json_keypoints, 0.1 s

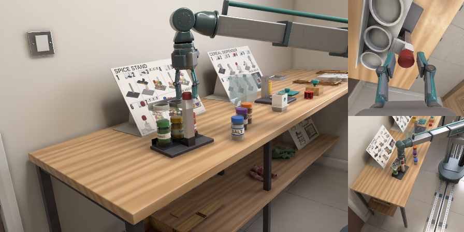R 723 -521 193, 0 0 -100, -35 94 0, 42. Base. Camera 1442 120 391, -69 -67 -27, -68 73 -7
{"arm": {"points": [722.8, -521.8, 313.0, 733.6, -550.5, 192.9, 711.9, -492.2, 193.2]}, "base": [0.0, 0.0, 0.000]}

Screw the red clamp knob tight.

{"arm": {"points": [723.2, -521.5, 313.1, 735.9, -540.3, 193.0, 710.1, -501.9, 193.2]}, "base": [0.2, 0.0, 0.000]}
